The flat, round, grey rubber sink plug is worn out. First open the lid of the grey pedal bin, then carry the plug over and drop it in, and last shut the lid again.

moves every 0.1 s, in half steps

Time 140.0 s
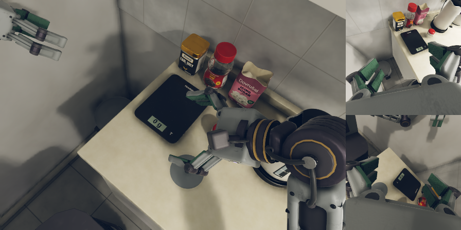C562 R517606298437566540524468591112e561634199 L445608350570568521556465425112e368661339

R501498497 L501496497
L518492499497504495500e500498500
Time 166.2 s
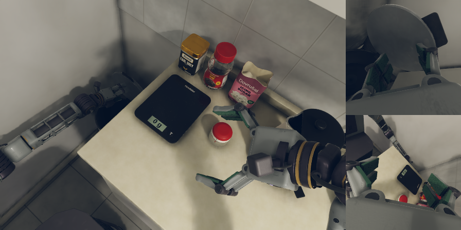C562 R528604289435565540524467591112e564636193 L461768423557551564553417518071e361729310

L499424510486478476500
L499430510485480479500
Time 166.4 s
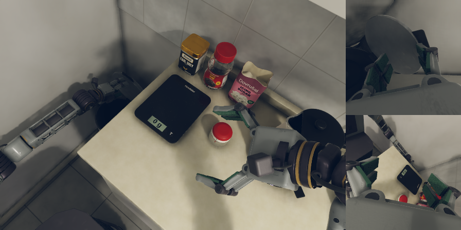C562 R528604289435565540524467591112e564636193 L461760424557549566544414527071e362729310

L500438507487484482500
L500450507492486486500
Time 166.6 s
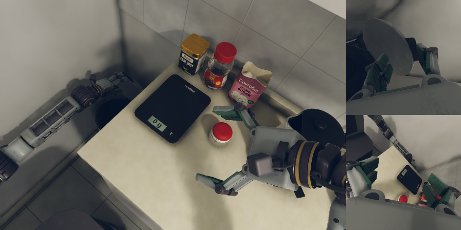C562 R528604289435565540524467591112e564636193 L461753425556549567535413534071e364730310

L500466504494490490500
L501480502
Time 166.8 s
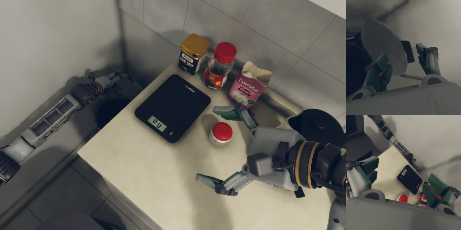C562 R528604289435565540524467591112e564636193 L461750426555549568530413538071e365731309

hold
L501496497502500499500
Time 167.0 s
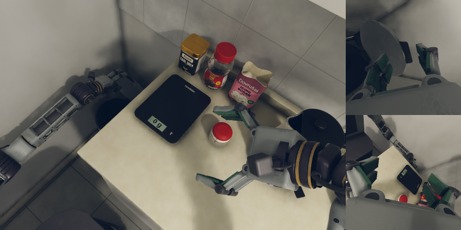C562 R528604289435565540524467591112e564636193 L461749426555549568530413538071e365731309

hold
L499496498
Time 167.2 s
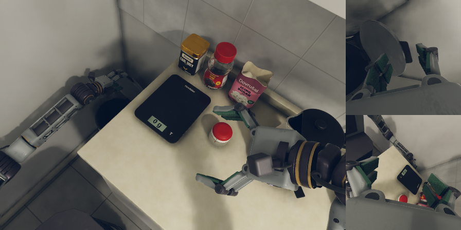C562 R528604289435565540524467591112e564636193 L461749426555548568529412538071e365731309

L501498502
L512508512498500504500
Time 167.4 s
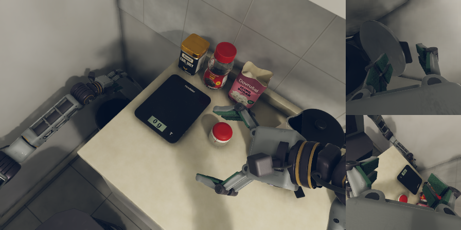C562 R528604289435565540524467591112e564636193 L461749426555548568529412538071e366731309

L523520523496500505500
L530528531494500506500
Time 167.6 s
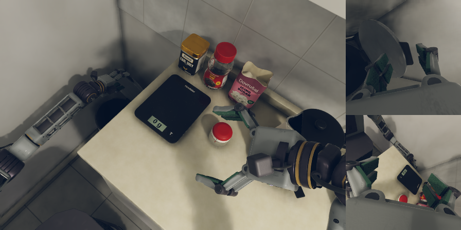C562 R528604289436565540524467591112e564636193 L464751429554550567531413539071e370730311

L530530531494500506500
L514524512495500503500
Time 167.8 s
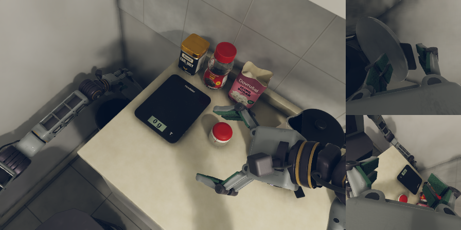C562 R528604289436565540524467591112e564636193 L467755433553553566533415541071e376728314

L493518488497500502500
L476512468
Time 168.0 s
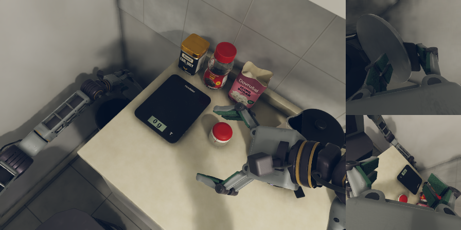C562 R528604289435565540524467591112e564636193 L467758432553554565534416543071e375729314

L466510455500500500497e451516476
L457514444
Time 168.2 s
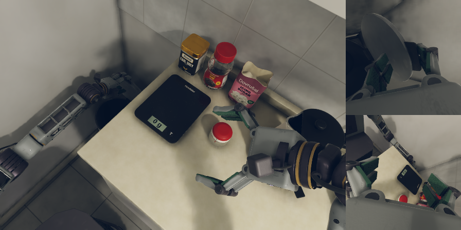C562 R528604288435565540524467591112e564636193 L463758427553554566533416542069e370731311

L452520438498502501500
L446522432500504500500
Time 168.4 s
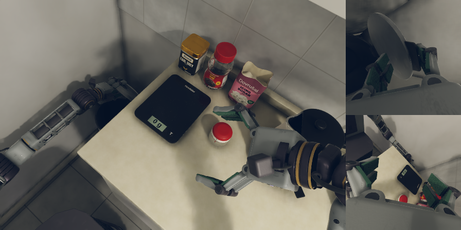C562 R528604288435565540524467591112e564636193 L458760420553554565533416543068e362733306

L441524428500504500500
L444534429e430504448
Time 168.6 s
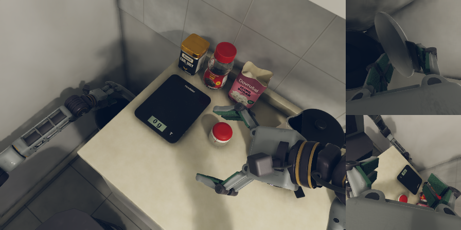C562 R528604289435565540524467591112e564636193 L452763413554554564534416542068e353734300

L449548433500502500500
L451562436500504500500
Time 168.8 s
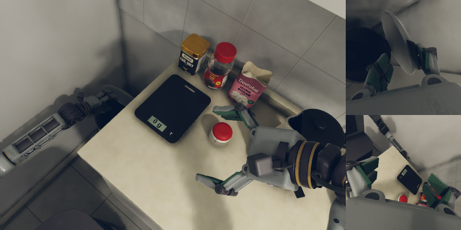C562 R528604288435565540524467591112e564636193 L446769405555554564534416542068e346734294

L455570443
L462576451501502502500e469504460
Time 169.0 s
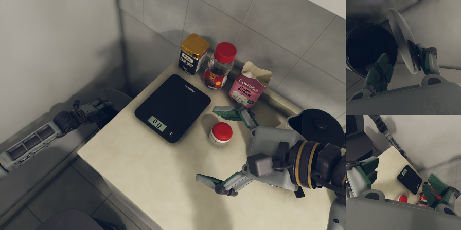C562 R528604289435565540524467591112e564636193 L441777399555554563534416541068e342735288

L466580458501504502500
L470582464
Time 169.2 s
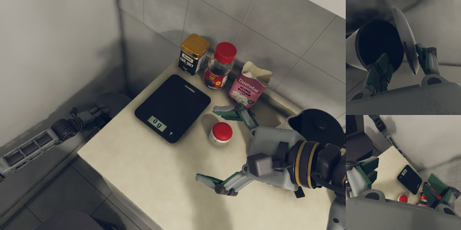C562 R528604289435565540524467591112e564636193 L438783395556554563535416541068e339735285

L474578469500502500500
L484566477
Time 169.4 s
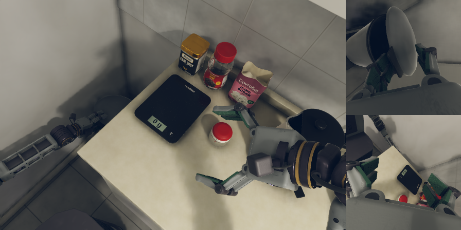C562 R528604289435565540524467591112e564636193 L434795391556554563536416540068e338736282

L490552487500502500500
L496536493e505498509
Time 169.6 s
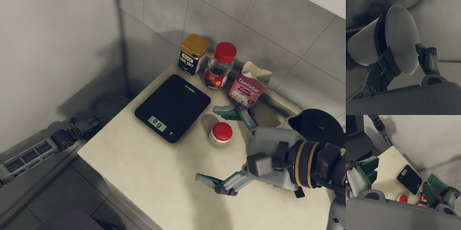C562 R528604289435565540524467591112e564636193 L433801389557554562536416540068e338736282

L497526495e507500508
L498520497
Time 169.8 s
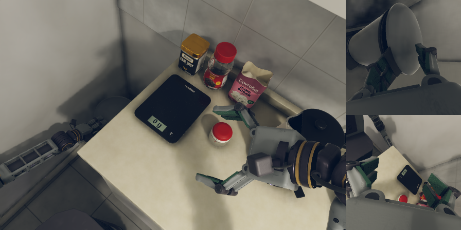C562 R528604289435565540524467591112e564636193 L433805389557554562536416540068e339736282

L498516497
L499510498
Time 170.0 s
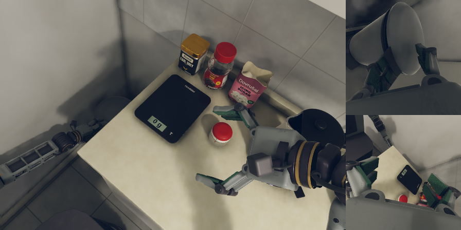C562 R528604289435565540524467591112e564636193 L432807389557554562536416540068e339736282

L499506498e510508497
L500504500
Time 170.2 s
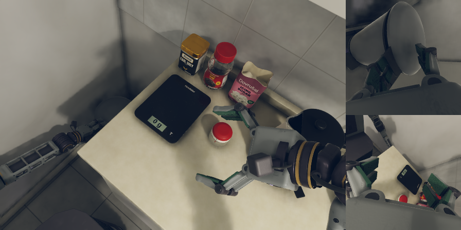C562 R528604289435565540524467591112e564636193 L432808389557554562536416540068e340737282

L500504500
L500502500
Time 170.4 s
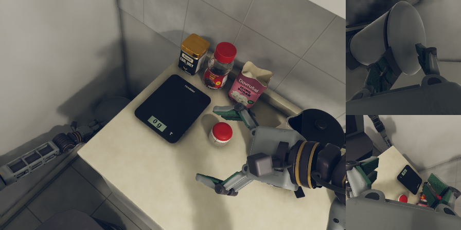C562 R528604289435565540524467591112e564636193 L432809389557554562536416540068e341738282

L502504499
L502504499
